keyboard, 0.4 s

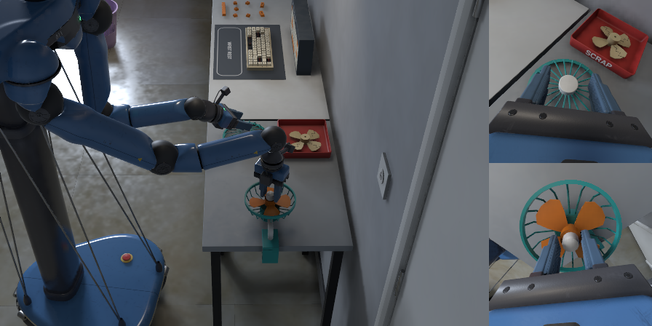R 98 1385 1388, 0 100 1, 88 0 -47, 36. L 14 1418 1790, 73 55 40, 48 0 -88, 62. Camera 2251, 1 67 74, 100 -1 0

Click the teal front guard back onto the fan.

R> d1 q47 L> d8 f25 w3
